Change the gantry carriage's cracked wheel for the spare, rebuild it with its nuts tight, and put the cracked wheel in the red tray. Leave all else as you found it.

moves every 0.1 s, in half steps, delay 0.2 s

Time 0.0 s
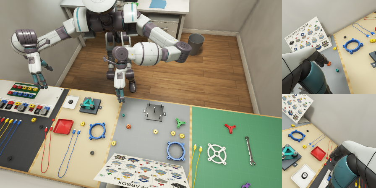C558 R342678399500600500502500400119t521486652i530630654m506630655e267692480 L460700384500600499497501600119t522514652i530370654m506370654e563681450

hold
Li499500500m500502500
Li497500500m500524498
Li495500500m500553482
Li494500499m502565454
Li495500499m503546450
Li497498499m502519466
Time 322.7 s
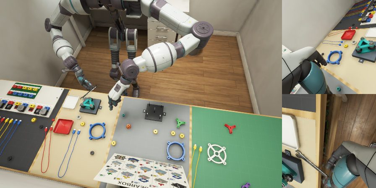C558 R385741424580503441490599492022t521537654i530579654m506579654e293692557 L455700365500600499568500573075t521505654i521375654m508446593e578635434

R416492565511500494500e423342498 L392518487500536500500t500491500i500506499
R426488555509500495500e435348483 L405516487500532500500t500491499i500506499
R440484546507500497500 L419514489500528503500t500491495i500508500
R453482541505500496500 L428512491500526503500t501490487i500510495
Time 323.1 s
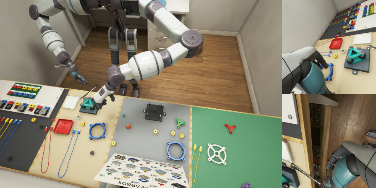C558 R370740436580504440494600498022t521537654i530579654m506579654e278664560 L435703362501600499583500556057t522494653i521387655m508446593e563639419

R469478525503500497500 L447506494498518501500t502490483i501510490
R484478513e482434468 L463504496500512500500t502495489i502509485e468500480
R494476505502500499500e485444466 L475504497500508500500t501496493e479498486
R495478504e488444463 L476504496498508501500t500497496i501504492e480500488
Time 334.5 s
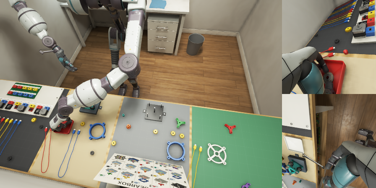C558 R357709446579505439496600504022t521537654i530579654m506579654e268601545 L357740338501600499583499556015t524467634i526419635m509445579e478658399

L500492500m500500501
L500478500t500501500i500499500
L500460500t500502500i500498500m500500501
L499446498t500505500i499494500m500501506
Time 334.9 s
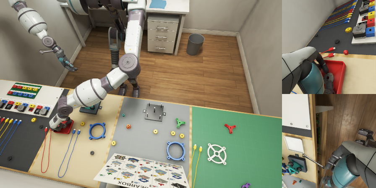C558 R357709446579505439496600504022t521537654i530579654m506579654e268601545 L356739338501600499583499556016t524468634i526418635m509445580e478657399

L499440498t500505500i499493500m500500507
L500428500t500503499m500500508e511458488
L500420500m500500507e513452487
L499418498
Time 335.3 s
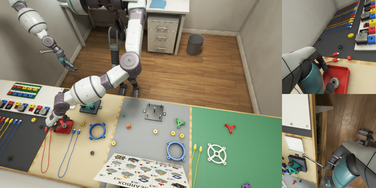C558 R357709446579505439496600504022t521537654i530579654m506579654e268601545 L356727338501600499582499557024t524473634i525412635m509445586e480653398

L501438502m500500503
L500462500
L500486500
hold
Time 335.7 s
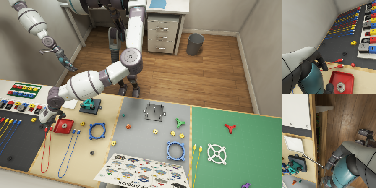C558 R357709446579505439496600504022t521537654i530579654m506579654e268601545 L357712338501600499582499557025t524473633i525410635m509445592e483645396

L499500498
R498500501 L501498502500498500500t500498500i500502500
R488500504 L509486514500488500500t500495500i501505500
R476500509e504498527 L518476529497476500500i501505500
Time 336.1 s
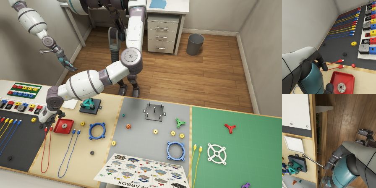C558 R357709446579505439496600504022t521537654i530579654m506579654e268601545 L356712338501600499582499557025t524473633i525410635m509445593e483644395

R469498512e506498536 L529476546499464498500i501505500
R467500514e506498536 L539490561500454500500t500498500i500505500
R468500511e506500533 L545496569500446500500t500498500
R468502511e507500531 L549504573500442500500t500498500
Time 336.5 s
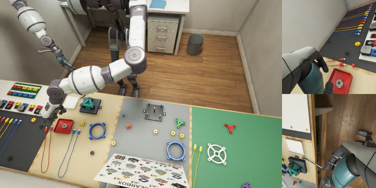C558 R353709448579505439496600504022t521537654i530579654m506579654e268600550 L360709343501600499573500568018t524469633i526416635m509445593e488642395

R468498511e507494531 L548500575499438498500t500497500
R470500511e507498528 L549502579500438497500t500499499i500503499
R481500508 L549500579500438497500t500501500i500500499e493514503
L550502578500438497500t500501500i500501500e484518503
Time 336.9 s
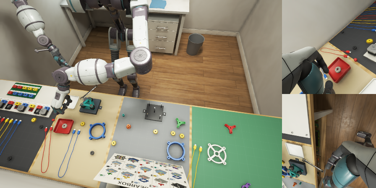C558 R345709451579505439496600504022t521537654i530579654m506579654e270600557 L371708359500600498535501594013t524465633i526419635m509445593e495643395

L550500578499438496500t500499501i500499501e477520503
L551506579501438494500e471532505
L549500579501436494500i500499500e467514504
L547502580502436496500e462482495
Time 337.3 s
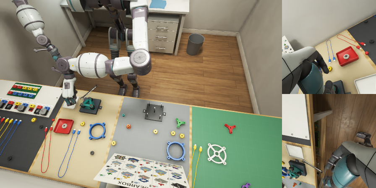C558 R344709451579505439496600504022t521537654i530579654m506579654e270600559 L381708375500600498492502600012t524466633i526420635m509445593e495647396

L547500577502438496500e460454489
L547504577502440493500e455430485
L540508575502442493500e449420488
L529520571503444495500e442430493
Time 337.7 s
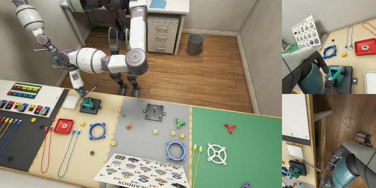C558 R344709451579505439496600504022t521537654i530579654m506579654e270600559 L391708391500600498450502586012t524465634i526419635m509445593e489646395

R500502500 L504546559503456495500e428450500
L477570545503470495500e409460505
L454588529505484496500e402484512
L444590517e417522516
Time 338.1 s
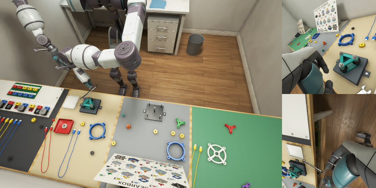C558 R344709451579505439496600504022t521537654i530579654m506579654e270600559 L396713403502600498425503566012t524465634i526419635m509445593e479632394

L458582508e446544516
L479570506e469544512
L493538501
L498516501
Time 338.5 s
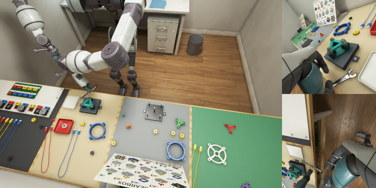C558 R344709451579505439496600504022t521537654i530579654m506579654e270600559 L386732408504600500420503560012t524465634i526419635m509445593e462635397

hold
hold
L498502501498500501500
L500506503
